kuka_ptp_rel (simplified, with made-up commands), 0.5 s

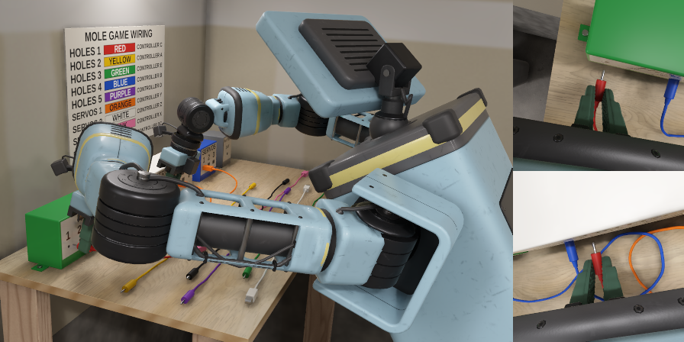R joints 135 12 -98 69 97 -72 50, 653 -18 54, 25 19 -95, 14 -98 -16, 12. L joints 138 48 -100 96 -94 81 -122, 605 279 55, 28 4 -96, 15 -99 0, 12. Torso joints 316. Base. Camera -98 960 506, 44 -85 -30, -88 -48 6

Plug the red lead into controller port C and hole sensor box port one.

R: PTP_REL {A1 -1.93, A2 -3.51, A3 0.86, A4 -8.71, A5 0.44, A6 -0.52, A7 -5.78}
R: GRIP(0.0)
L: PTP_REL {A1 -1.71, A2 -2.36, A3 0.28, A4 -6.32, A5 0.26, A6 -1.28, A7 -4.16}
L: GRIP(0.0)
SET_base({forward -0.4, left 0.1, turn_left 0.01})
